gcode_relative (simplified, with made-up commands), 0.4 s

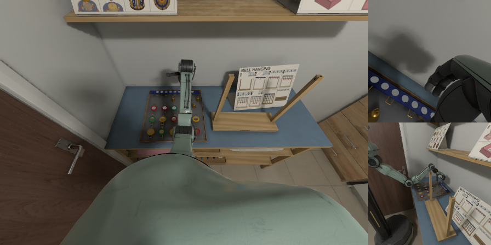R 765 -240 961, 7 1 -100, 94 -33 6, 59, tips 20 17 149, 31 95 150, 8 95 150, -13 48 80. Base. Camera 96 -23 1549, 51 -18 -84, -33 -94 0

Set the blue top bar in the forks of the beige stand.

G91 G1 X48.5 Y3.5 Z-60.7 A-0.3 B3.8 C0.7 S59.4
